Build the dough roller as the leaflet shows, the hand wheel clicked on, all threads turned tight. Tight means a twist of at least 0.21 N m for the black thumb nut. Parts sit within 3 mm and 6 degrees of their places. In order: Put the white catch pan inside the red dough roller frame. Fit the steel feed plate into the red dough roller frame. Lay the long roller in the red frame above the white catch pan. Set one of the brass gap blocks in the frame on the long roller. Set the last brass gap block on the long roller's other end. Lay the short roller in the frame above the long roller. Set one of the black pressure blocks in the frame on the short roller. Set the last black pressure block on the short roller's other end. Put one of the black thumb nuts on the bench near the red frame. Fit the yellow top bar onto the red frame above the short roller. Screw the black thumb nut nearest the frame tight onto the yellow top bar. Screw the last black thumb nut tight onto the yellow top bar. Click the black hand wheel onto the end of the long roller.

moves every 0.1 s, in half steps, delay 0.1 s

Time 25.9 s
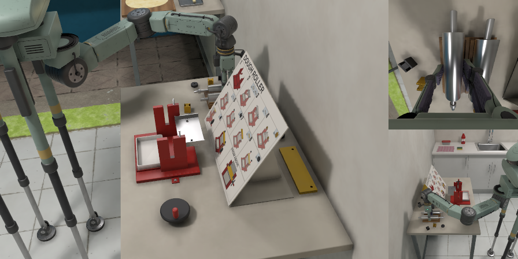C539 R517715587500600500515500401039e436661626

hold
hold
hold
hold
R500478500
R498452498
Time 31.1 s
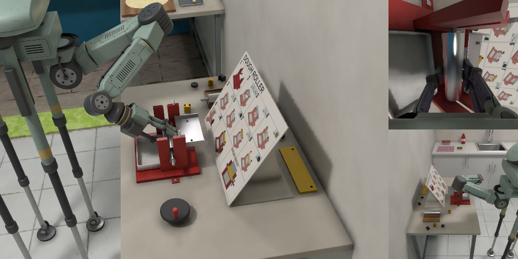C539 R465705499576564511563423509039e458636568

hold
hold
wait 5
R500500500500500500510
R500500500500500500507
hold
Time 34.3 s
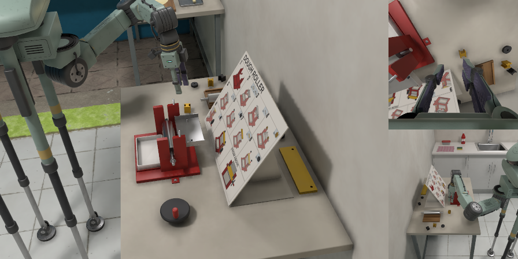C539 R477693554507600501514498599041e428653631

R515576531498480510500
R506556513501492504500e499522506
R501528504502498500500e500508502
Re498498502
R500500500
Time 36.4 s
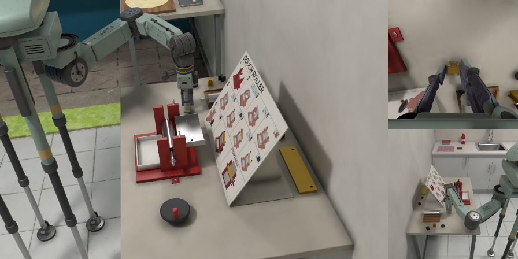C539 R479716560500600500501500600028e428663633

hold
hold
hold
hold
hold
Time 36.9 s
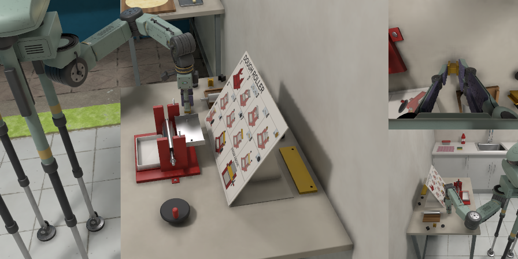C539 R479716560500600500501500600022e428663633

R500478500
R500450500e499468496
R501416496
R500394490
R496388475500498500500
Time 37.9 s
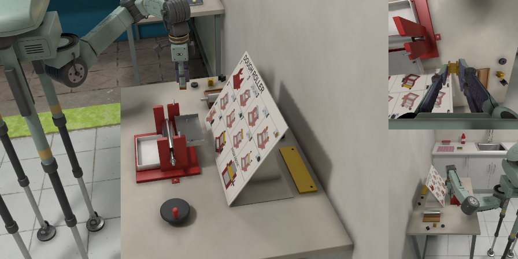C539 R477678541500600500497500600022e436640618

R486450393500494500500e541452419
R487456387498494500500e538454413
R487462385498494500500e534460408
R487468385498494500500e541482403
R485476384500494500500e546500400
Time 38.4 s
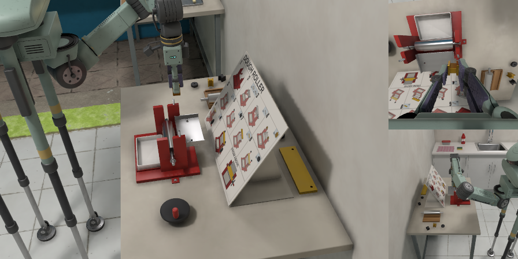C539 R474667512500600500492500600022e447630595

R485484384498494500500
R485496384498494500500
R487508387498494500500
R490536405500494498500e529528419
R493562430e529544444
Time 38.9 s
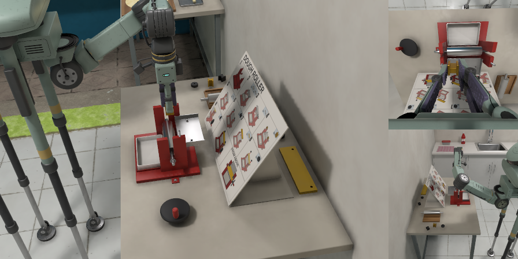C539 R470667484500600501486499599022e455631569

R496570461498498500500
R498558484
R500532498
hold
hold
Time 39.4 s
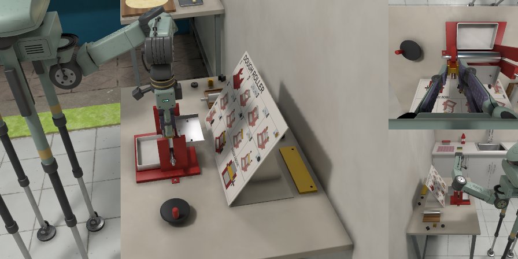C539 R470679478500600500485500599022e459638566

hold
R500508500
R502518500
R502524500
R502526502
R500536500
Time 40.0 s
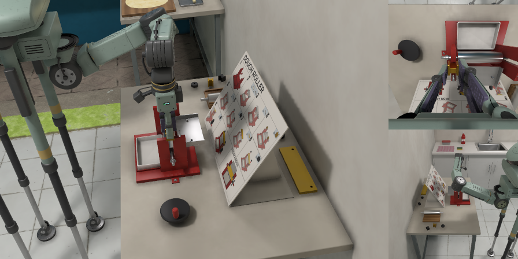C539 R470682478500600500486500599022e459640567

R500548500e505516505
R500552500
R500550500
R500540500
R498526500
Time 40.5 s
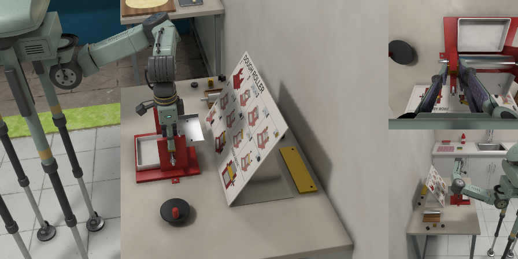C539 R470694478500600500486500599022e461645568

R500512500
R500504500
hold
hold
R500500500500500500510
R500500500500500500508
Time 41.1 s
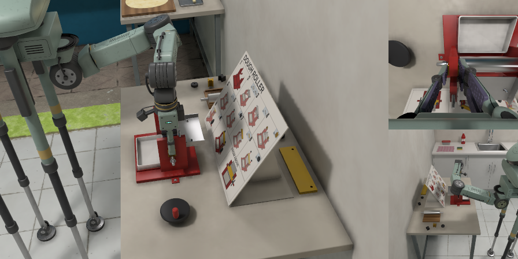C539 R470697478500600500486500599023e461646568

hold
hold
hold
hold
R500478500
R500452500
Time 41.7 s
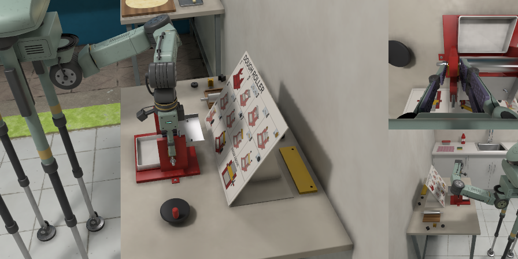C539 R470697478500600500486500599031e461646568

R500418500e487458492
R501400506500498500510e481448495
R509408536500488500500
R517438571500476500500
R527468601500466500500
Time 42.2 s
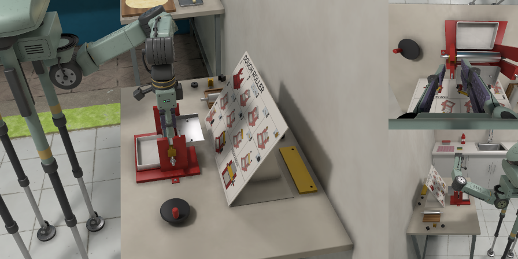C539 R471676483500600500480500598041e457636572

R529492612502464500500e477494598
R531504614502462500500e471498599
R531506616502462502500e465500596
R529508614500462502500e464508592
R531510614500462500500e460508587
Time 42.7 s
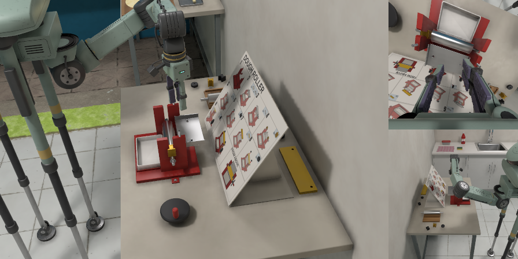C539 R478675511500600500450500587041e449636597

R532516618502462500500e457510584
R529518614502464500500e456512574
R529522614502462500500e453514572
R529524612500464500500e453516566
R531528614502462500500e454520562
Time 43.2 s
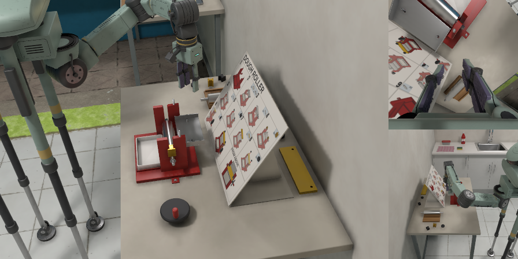C539 R486679540500600500424500565041e437639617

R531532614502462500500e455520556
R530536610502464500500e456518548
R530538610500464500500e456520546
R528542609500464500500e461524541
R528544606500466500500e464522535
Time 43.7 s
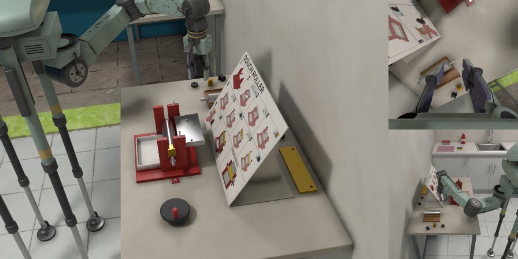C539 R493688569500600499407500538041e426645629

R528546608502466500500
R528546606502466500500
R528550606502464498500
R526552597500468498500e481524519
R518548569500478498500
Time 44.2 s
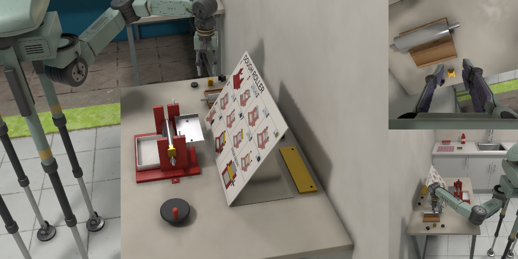C539 R501700596500600500400500508041e420652636

R508542538502488500500
R504526513
R501510504
R500500500500500498500
hold
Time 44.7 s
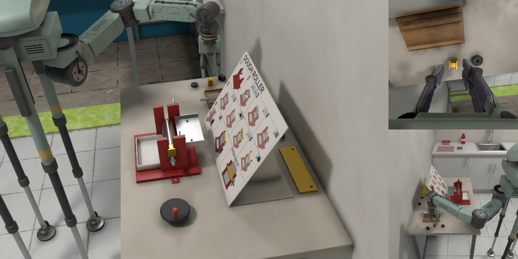C539 R502707604499600500400499500041e419655637

hold
R500514500500498500500
R500526502500496500500
R500536502
R500534500500498500500
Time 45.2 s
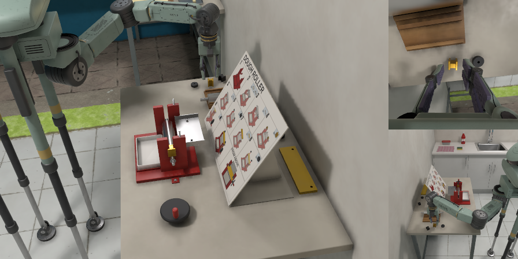C539 R502711604500600500400500498041e419657638

R500526500
R500518500
hold
hold
R500500500
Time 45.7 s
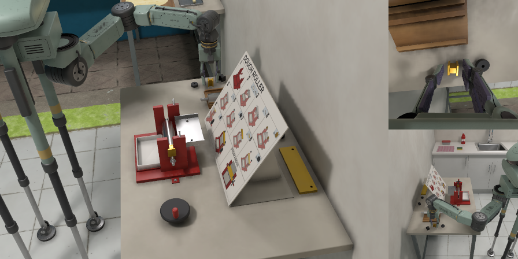C539 R502716604500600500400500497041e419660638

R500500500500500500471
hold
hold
hold
hold
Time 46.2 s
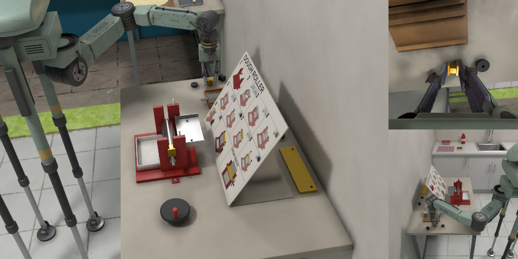C539 R502716604500600500400500497023e419660638

hold
hold
hold
hold
hold
R498478498e498484498
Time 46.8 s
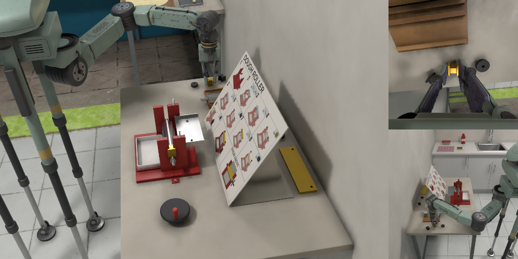C539 R502716604500600500400500497022e419660638

R497454491500504500500e501472494
R490428476500512500500e499462492
R479414454500522500500e500458490
R468418432500534500500e502460488
R462432417500542502500e506466487
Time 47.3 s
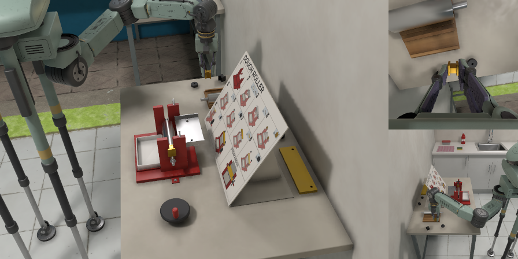C539 R499701598501600500400501508022e418653637

R457448408500546502500
R454454402500548502500
R452456402500548500500
R454456402498548500500e524480477
R454456402498550502500e529478472
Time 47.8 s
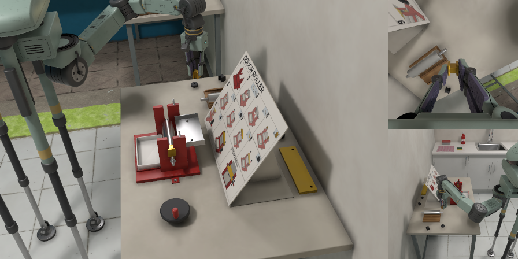C539 R487687571501600501414500551022e423645632

R455456400500550502500e536478465
R455458400500550502500e538480461
R456458402500548500500e541480458
R454456402500550500500e544480452
R454456402500550502500e545478446
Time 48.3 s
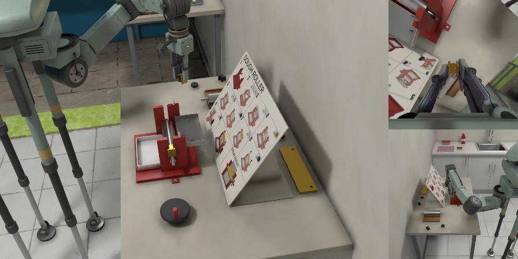C539 R475676546501600501444500583022e433639622

R455460400500550502500e546478440
R454470402498548502500e544482436
R459500413498542500500e541496446
R467530428498536500500e537510457
R481546455500522500500
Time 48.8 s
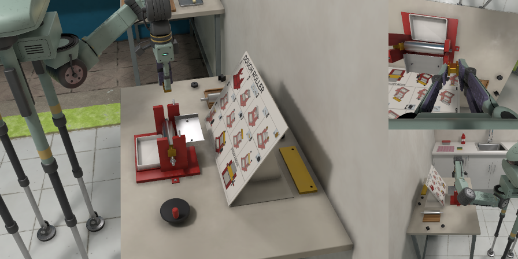C539 R465672523500600501481500598022e443636607

R491546480500510502500
R497528495
R500512500498500500500
hold
hold
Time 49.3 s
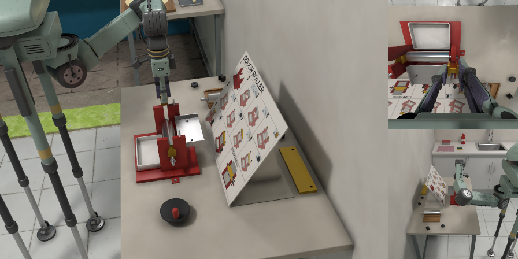C539 R464679520500600500485500599022e446639606

R502508500
R502516500
R502524500
R500526500
R500536500
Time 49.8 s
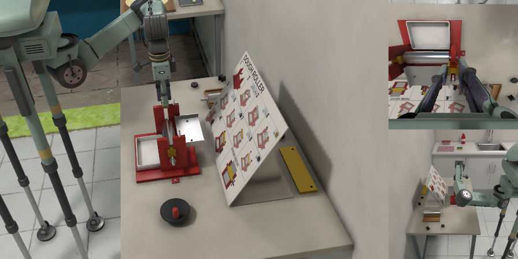C539 R464683520500600500485500599022e446641607

R500546500
R500552500
R500550500e503518507
R500540500
R500526500
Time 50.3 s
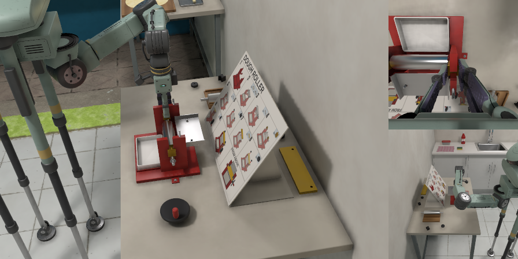C539 R464695520500600500485500599022e447647608

R500512500
hold
hold
R500500500500500500510
R500500500500500500508
hold
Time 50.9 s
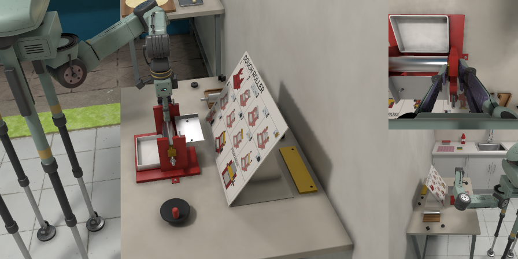C539 R464697520500600500485500599025e447647609

hold
hold
hold
R500478500
R500454500
R502422502
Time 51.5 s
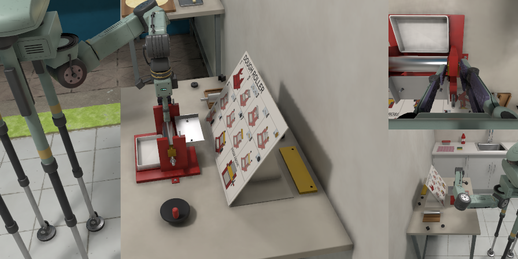C539 R464694520500600500485500599031e447646608

R507404507e487456490
R525406524e482460499
R546424544500500500523
R567464563
R578502575
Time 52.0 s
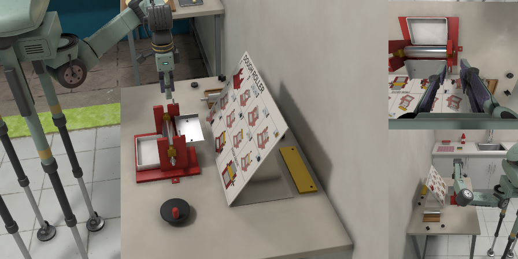C539 R470673526500600499485501599034e443640610

R581528577e487526532
R581534577502500500500e477502529
R581536577e478498525
R581536579e486512522
R581538579e497528518
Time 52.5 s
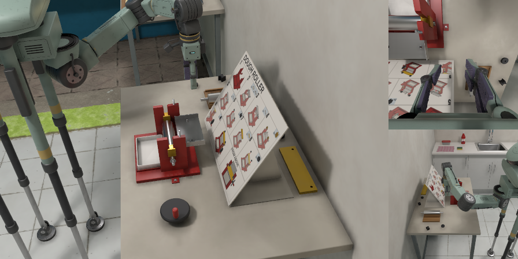C539 R490680546499600500485500599054e439643617

R583538578e502530512
R581538577e505528507
R578544575e508528503
R571556568e510532502
R559568554e508534503
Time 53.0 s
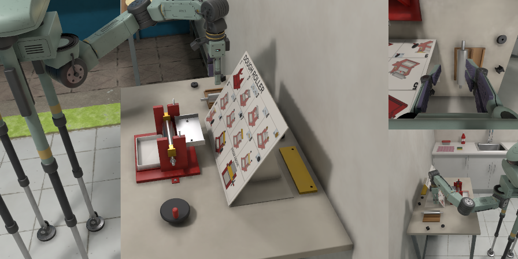C539 R509688564499600500485500599054e441649618

R537566534
R518552517
R507530505
hold
R500502498
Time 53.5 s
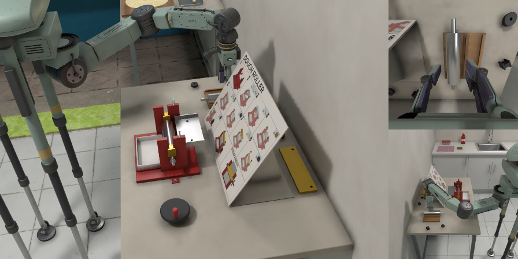C539 R518702572500600500485500599054e442657619

hold
R500504500
R498518500
R496538499500502500500
R496550499
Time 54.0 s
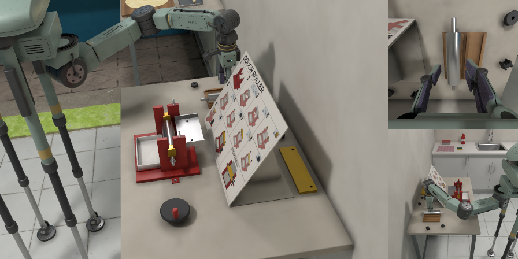C539 R517705571500600500485500599054e442659620

R498552500
R500540500
R500528500e497508504
R500512502
hold
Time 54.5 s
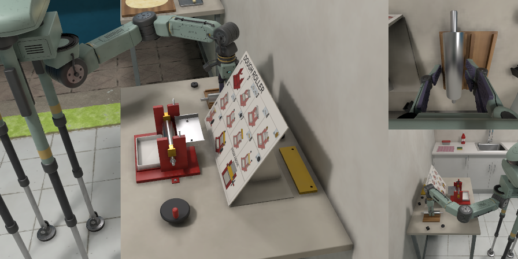C539 R517714571500600500486500599054e442663621

hold
R500500500500500500475
hold
hold
hold
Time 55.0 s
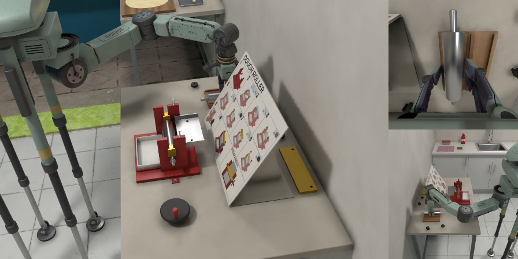C539 R517715572500600500486500599043e442663621

hold
hold
hold
hold
hold
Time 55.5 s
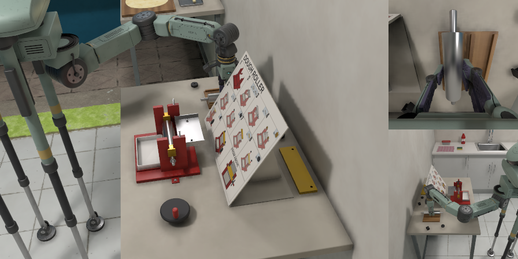C539 R517715572500600500486500599039e442663621

hold
R500478498
R500454498
R494418497500502498500
R481394493500506500500e490448496
R460392486500512500500e484442502
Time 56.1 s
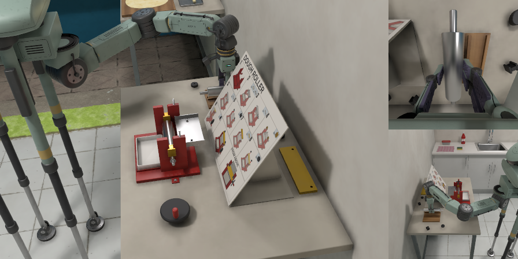C539 R516705571500600500487500599039e442660620

R437404476500520500500e476452510
R418432469500528500500e462454521
R405450463500532500500e454448523
R395464460500534502500e456460524
R395468460500534502500e464478523
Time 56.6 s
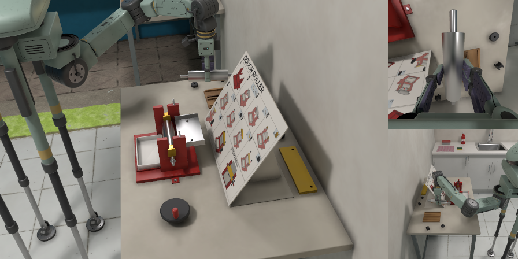C539 R495685563501600501511499599039e432645625

R393470457500536502500e471486520
R396470456500536502500e478488513
R398468450500538502500e489490504
R406468441500542502500e503490492
R414468426500550502500e522486477
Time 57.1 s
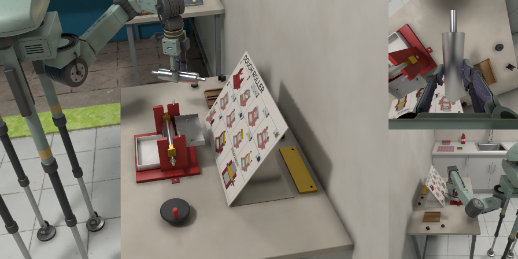C539 R469678551501600500543499590039e427641627

R428470416500554502500e539486459
R448472401500560502500e558484438
R472476394500560502500e569486422
R497480388498560502500e573488406
R513484387498558500500e570494400
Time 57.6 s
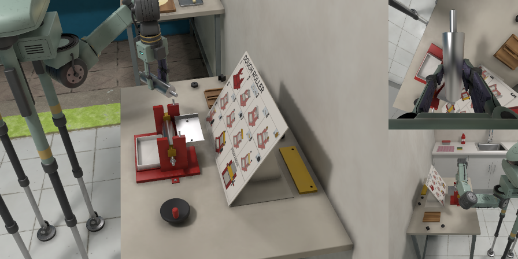C539 R458672526500600501582500558039e442637610

R529490389498556500500e567502395
R537502394498552500500e558510400
R536526412498544500500e545520418
R529550430498534498500e536530439
R518554460498520498500e523530471
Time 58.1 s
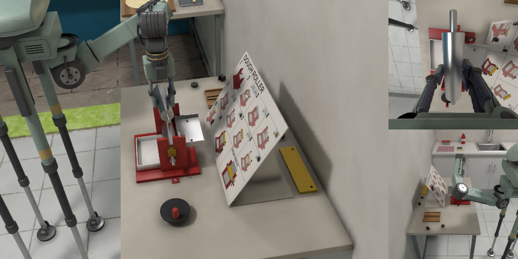C539 R466676502500600500598500519039e455641588

R509548481e514526490
R503526496500502500500e503512505
R500508500
hold
hold
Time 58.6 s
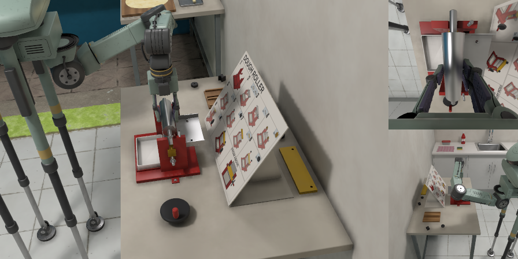C539 R467683499500600500599500515039e457644586

R500506502
R500516502
R500522502
R500520502
R498528500
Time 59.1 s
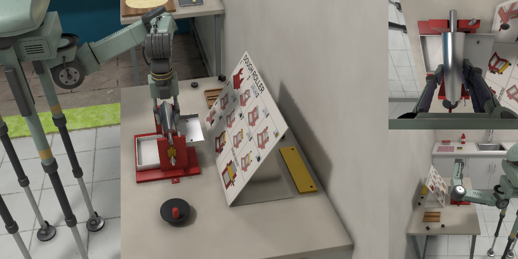C539 R467687500500600500599500515039e458647587

R498536500
R500532500
R500520502
R500508500
R500500500
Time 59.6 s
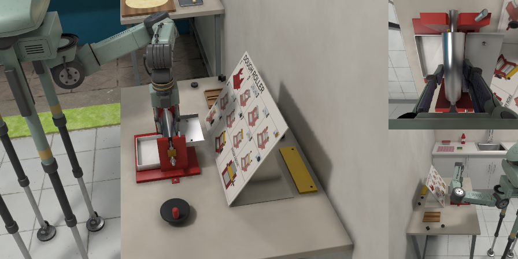C539 R467694500500600500599500515039e459650588

hold
hold
R500496500
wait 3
R500500500500500500510
R500500500500500500509
hold
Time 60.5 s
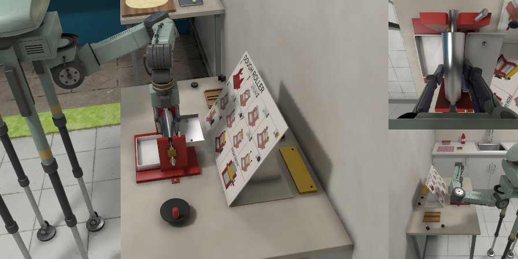C539 R467694500500600500599500515041e459650588

hold
hold
hold
R500480500
R500456500
